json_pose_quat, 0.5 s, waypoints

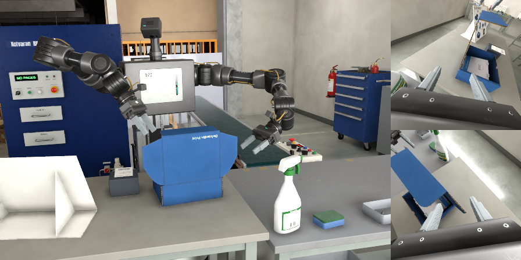R 596 -184 345, 41 43 -80, 81 -59 9, 65. L 635 209 234, 12 -88 -45, -99 -14 2, 69. Base. Camera 1788 -453 626, -91 34 -23, 36 93 -3
{"right": {"position": [0.596, -0.184, 0.345], "rotation": [0.103, -0.840, -0.443, -0.296], "gripper": 0.065}, "left": {"position": [0.635, 0.209, 0.234], "rotation": [0.349, 0.648, -0.553, 0.390], "gripper": 0.069}, "base": [0.000, 0.000, 0.000]}

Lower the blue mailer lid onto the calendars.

{"right": {"position": [0.608, -0.263, 0.273], "rotation": [0.080, -0.878, -0.209, -0.424], "gripper": 0.070}, "left": {"position": [0.645, 0.214, 0.235], "rotation": [0.211, 0.800, -0.353, 0.437], "gripper": 0.070}}
